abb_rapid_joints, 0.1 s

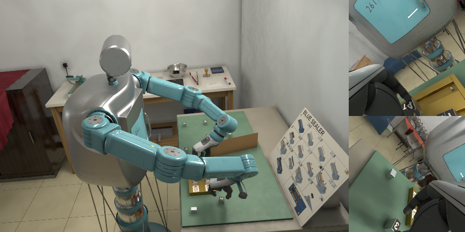R joints 87 28 -105 57 128 -90 -147, 480 -191 58, 7 24 -97, -97 24 -1, 22, tips 15 21 125, 15 73 125, 6 44 74. L joints 74 6 -81 64 112 -93 -99, 389 -17 82, -11 -6 -99, 90 41 -13, 8, tips 15 -30 124, 15 -61 125, 7 -45 64. Torso joints 354. Base. Camera 498 -1062 912, -17 86 -48, 99 14 -10
T_ROB_R: MoveAbsJ [86.7,27.6,-104.8,57.2,127.6,-90.4,-147.3], vmax, fine, tool0;
T_ROB_R: g_MoveTo 22.4;
T_ROB_R: Set_thumb [15.1,20.9,124.6];
T_ROB_R: Set_index [15.5,72.9,125.2];
T_ROB_R: Set_middle [6.1,43.7,73.8];
T_ROB_L: MoveAbsJ [74.4,5.6,-81.1,63.6,112.2,-93.2,-98.6], vmax, fine, tool0;
T_ROB_L: g_MoveTo 7.7;
T_ROB_L: Set_thumb [15.2,-30.4,124.2];
T_ROB_L: Set_index [15.4,-61.4,125.2];
T_ROB_L: Set_middle [6.9,-44.8,63.7];
Set_torso [354.0];
Set_base [0.0,0.0,0.0];

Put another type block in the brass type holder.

T_ROB_R: MoveAbsJ [86.6,27.5,-104.8,57.0,127.6,-90.4,-147.3], vmax, fine, tool0;
T_ROB_R: g_MoveTo 22.0;
T_ROB_R: Set_thumb [15.2,21.0,124.6];
T_ROB_R: Set_index [15.3,72.0,125.4];
T_ROB_R: Set_middle [5.8,43.8,73.4];
T_ROB_L: MoveAbsJ [74.5,-0.1,-83.9,60.2,111.6,-98.7,-106.8], vmax, fine, tool0;
T_ROB_L: g_MoveTo 0.0;
T_ROB_L: Set_thumb [17.1,-49.9,118.1];
T_ROB_L: Set_index [18.4,-42.4,118.2];
T_ROB_L: Set_middle [6.9,-44.8,63.6];
Set_base [-0.1,0.2,0.0];
